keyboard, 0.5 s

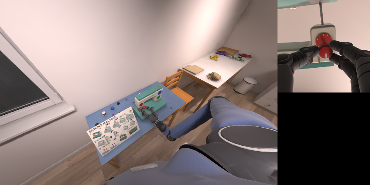R 61 823 580, -58 0 81, -80 -17 -58, 19, tips 0 -20 176, 15 20 178, -15 22 178. Base. Head -20 45. Camera 1745, 0 71 70, 100 0 0

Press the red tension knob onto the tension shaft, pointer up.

> a5 f5 w11 k1 e1 x14
